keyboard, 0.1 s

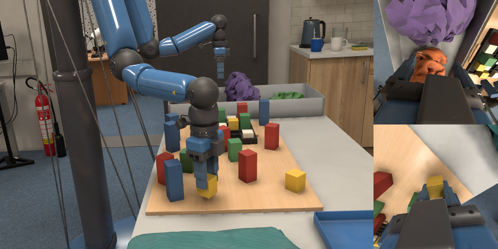R 27 411 785, 0 100 0, -62 0 -79, 37. L 136 295 1586, 0 100 0, -4 0 -100, 94. Base. Camera 480, -2 32 95, 100 6 0

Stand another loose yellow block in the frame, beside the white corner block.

R> d4 r18 w11 e1 x10
